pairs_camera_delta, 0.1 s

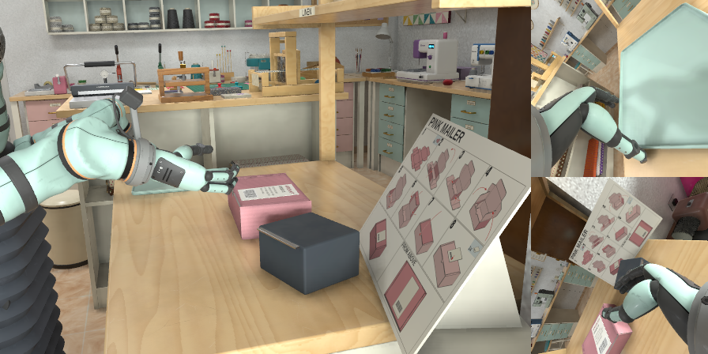R -69 -24 769, 49 -23 84, 74 61 -26, 39, tips 13 14 105, 17 66 105, 3 65 105. L -323 -10 1428, 3 97 26, -76 19 -62, 81, tips 13 11 103, 18 -89 104, 3 -90 105. Base. Camera 1142, -3 -97 -26

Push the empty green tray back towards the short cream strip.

R: position x=+0 y=+0 z=+0 grip=+1 thumb thumb_x=+0 thumb_y=+0 thumb_z=+0 | L: position x=+18 y=+1 z=-7 rotation rx=+0.0 ry=+0.8 rz=+0.2 thumb thumb_x=+0 thumb_y=+0 thumb_z=+0 index index_x=+0 index_y=+0 index_z=+0 middle middle_x=+1 middle_y=+0 middle_z=+0 | base forward=+0 left=+0 turn_left=+0.0
